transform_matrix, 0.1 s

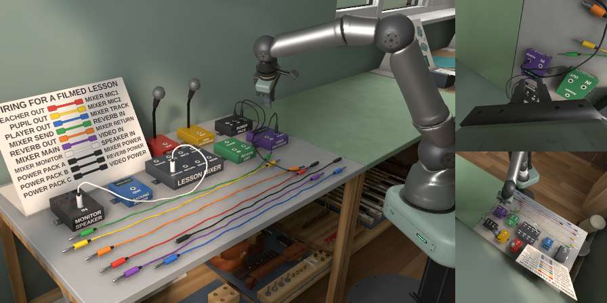R 412 -394 183, -27 -37 -89, 58 67 -46, 24. Base. Camera 994 938 687, -28 -86 -43, -95 30 3
matrix: -0.765 0.585 -0.271 0.412 0.644 0.671 -0.367 -0.394 -0.033 -0.455 -0.890 0.183; gripper: 0.024
base: 0.000 0.000 0.000

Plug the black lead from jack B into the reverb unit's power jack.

matrix: -0.825 0.464 -0.323 0.402 0.558 0.758 -0.336 -0.366 0.089 -0.458 -0.885 0.184
